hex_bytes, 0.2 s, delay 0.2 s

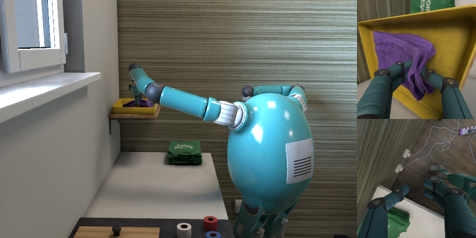R 417 509 2068, 0 100 0, 56 0 -83, 29, tips 0 -24 145, 12 22 147, -12 22 147. L -225 336 1950, 0 86 51, 0 51 -86, 9, tips 0 13 145, 12 -13 146, -12 -13 146. Base. Camera 702, 0 21 98, 100 -1 0

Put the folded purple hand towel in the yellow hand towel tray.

800800800800800800C5080080080080080080080080080080C7E980C800800800D9A80084880F8007D980D8007C780E800800800
